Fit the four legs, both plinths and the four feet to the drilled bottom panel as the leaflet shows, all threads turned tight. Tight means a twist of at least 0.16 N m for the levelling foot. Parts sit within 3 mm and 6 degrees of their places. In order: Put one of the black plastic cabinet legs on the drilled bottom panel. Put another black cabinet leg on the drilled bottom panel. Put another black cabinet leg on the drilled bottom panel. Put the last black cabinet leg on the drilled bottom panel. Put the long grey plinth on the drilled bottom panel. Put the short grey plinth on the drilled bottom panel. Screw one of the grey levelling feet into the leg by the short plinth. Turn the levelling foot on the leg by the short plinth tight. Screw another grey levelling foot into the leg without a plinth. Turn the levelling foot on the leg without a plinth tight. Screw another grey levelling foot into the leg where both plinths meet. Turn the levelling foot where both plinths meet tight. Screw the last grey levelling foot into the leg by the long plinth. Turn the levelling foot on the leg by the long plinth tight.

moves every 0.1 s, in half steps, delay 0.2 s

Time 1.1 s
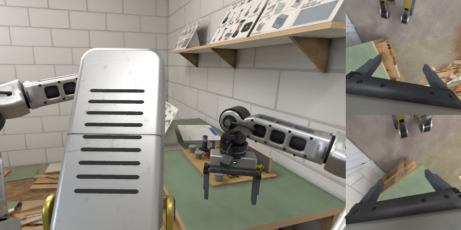C513 R540589383500600500402500518110e593547336 L462566399500600500402500518110e403527359

hold
R500496500 L500496500
R500486500e500486500 L500486500e500486500
R500470500e500468500 L500470500e500468500
R500458500e500458500 L500458500e500458500
R500450500e498456500 L500450500e502456500
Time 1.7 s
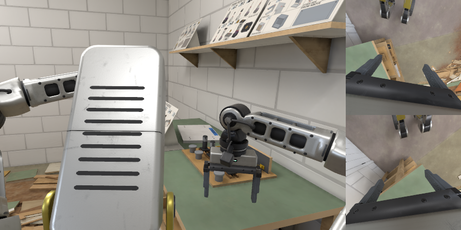C513 R540585383500600500402500518110e593544336 L461563399500600500402500518110e403524359

R500452500e498456500 L500450500e502458500
R500454500e500458500 L500454500e502458500
R500458500e500460500 L500460500e500458500
R500460500e500460500 L500460500e500458500
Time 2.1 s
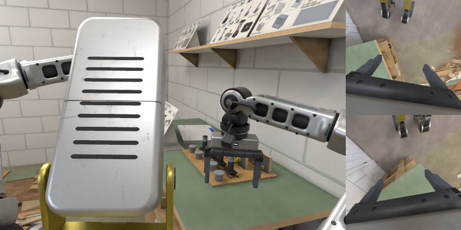C513 R540576383500600500402500518110e593537336 L461553399500600500402500518110e404517359

R500462500e500460500 L500460500e500460500
R500462500e500460500 L500462500e500460500
R500460500e500460500 L500462500e500460500
R500460500e500460500 L500460500e500460500
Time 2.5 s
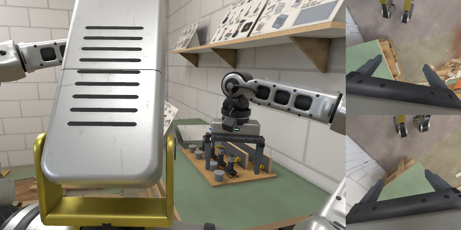C513 R540566383500600500402500518110e593525336 L462543399500600500402500518110e404505359

R500466500e502462500 L500466500e498462500
R500480500e502470500 L500478500e496468502
L500492500
hold
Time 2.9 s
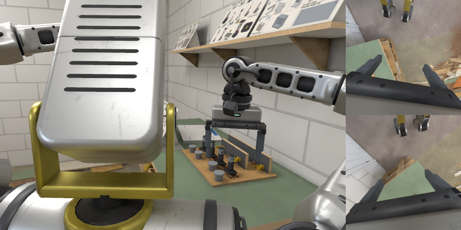C513 R540559383500600500402500518110e593519336 L462536399500600500402500518110e404499359

hold
R500496500
hold
hold
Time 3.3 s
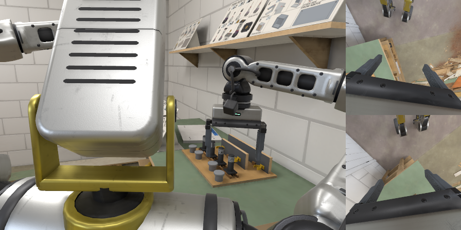C513 R540559383500600500402500518110e593517336 L462536399500600500402500518110e403497360

R500500500500500502500
R502502498498502504500
R504502496498504508500e514518500
R506502494498506512500
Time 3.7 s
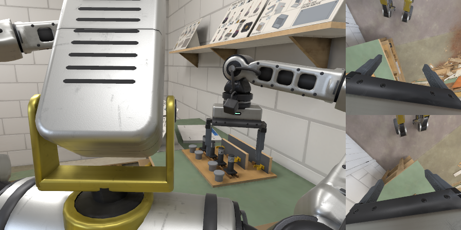C513 R540559383499600500402499518110e593517336 L462536399500600500402500518110e403497360

R508504492496508516500e524536494
R512504490494510520500e528546492
R518504490494512522500e532550486
R524504488494514524500e534554480
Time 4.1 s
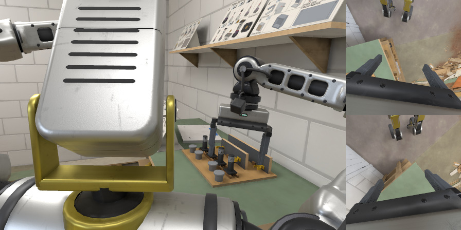C513 R542559381489599497403489524110e597523335 L461536399500600500402500518110e403497360

R532506484494518524500e536560472
R540506480492524524500e536560460
R548506476492528526500e534562450
R556506474492530524500e530560442
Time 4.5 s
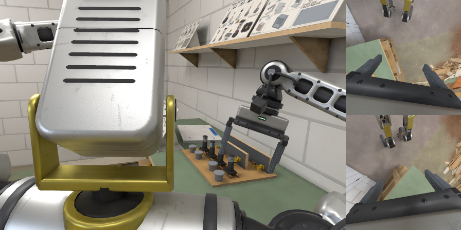C513 R548560378470595496411474536110e605535330 L462536399500600500402500518110e403497360

R564508468492532520500e526556430
R568508460490536518500e520548424
R572506454490540514500e516538414
R574504446488542510500e508522406
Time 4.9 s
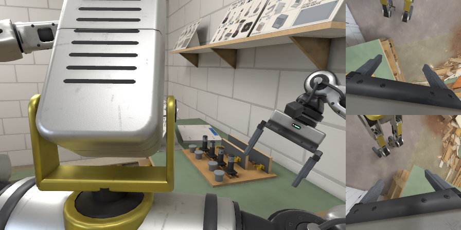C513 R563562370452588501431462561110e613550312 L462536399500600500402500518110e403497360

R572502440488542504500e500506404
R568496438488542498500e492498410
R562492438486542494500e486482414 Le502498500
R558490444486542490500e480468424
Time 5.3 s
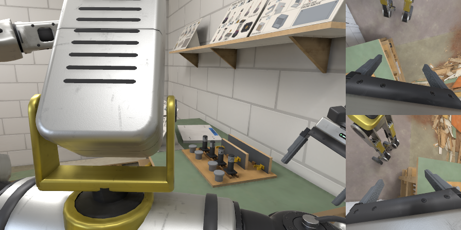C513 R577563359449586509453464581110e613553296 L462536399500600500402500518110e403497360

R556488450484544486500e476454430
R546486460484540484500e474446444
R538486470484536482500e474442460
R532482476484534482500e474442470
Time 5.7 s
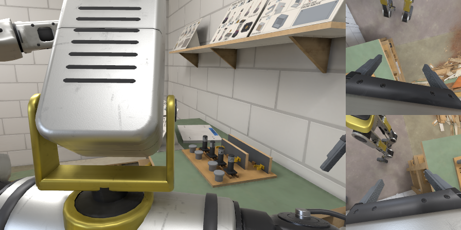C513 R589560348460590514480476595110e609547279 L462536399500600500402500518110e403497359

R524478482486530482500e474442480 L500500500
R518478486488526480500e474444486
R514478490488522480500e474444494
R510476494488518482500e474444500
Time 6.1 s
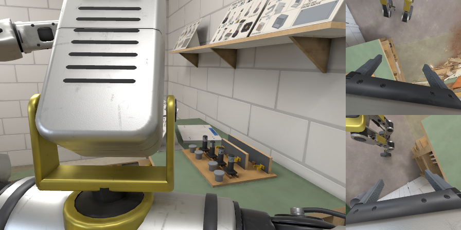C513 R595556343476597511502489599110e603534272 L462536399500600500402500518110e403497359

R506478498490514484500e476450504
R504482502492512484500e480458506
R502484502492510486500e482464508
R500486504494508490500e484470510
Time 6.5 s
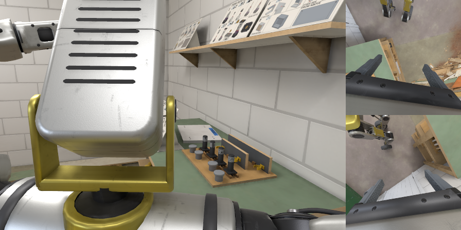C513 R597551342491599505514497599110e598522271 L462536399500600500402500518110e403497359

R498490504496504492500
R500492504498502494500
R500496502498502496500
hold
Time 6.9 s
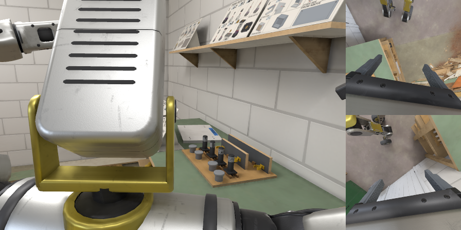C513 R597548343500600501519500598110e594515274 L462536399500600500402500518110e403497359

hold
hold
B501500503
B502500511
B504500524
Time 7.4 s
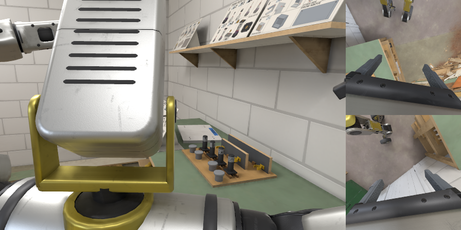C513 R597548343500600500519500598110e594514274 L462536399500600500402500518110e403497359

B506500536
B509500547
R500500502 L498500500 B510501556
B511501564
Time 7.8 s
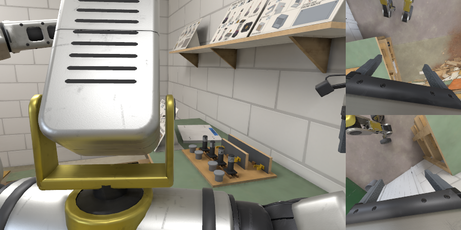C513 R594548354500600500511500599110e596514283 L454536399500600500400500510110e400497356

R498498502 B512501570
L498500500 B513501574
B514501575
B514501574
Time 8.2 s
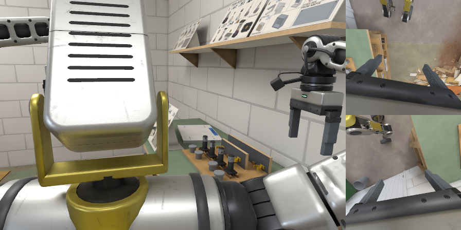C513 R578548385500600500488500599110e597514319 L432536395500600500401500486110e389497339

B513501571
B512500567
B510500560
B509501551
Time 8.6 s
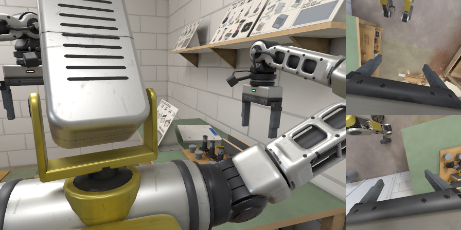C513 R560548407500600500468500595110e592514342 L414536389500600500406500467110e384497328

B507501541
L500500500 B505500530
B503500517
R504502498 L504500501 B502500505
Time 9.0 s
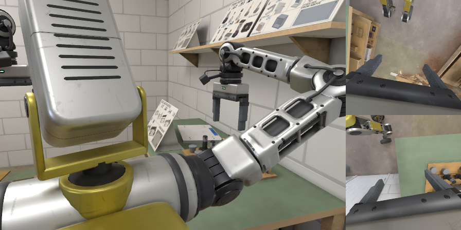C513 R544548421500600500455500589110e584514364 L402536382500600500411500454110e381497315

B506500498
R501500498 L502500501 B515500495
B524500493
B533499491
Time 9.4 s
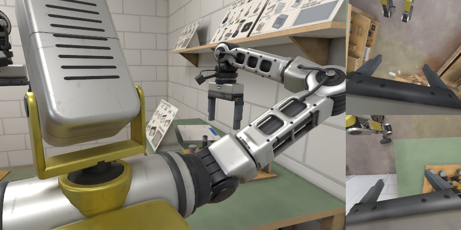C513 R542548424500600500454500589110e582514369 L401536383500600500412500453110e380497317

B541499489
B549500487
B555500484
B559499483
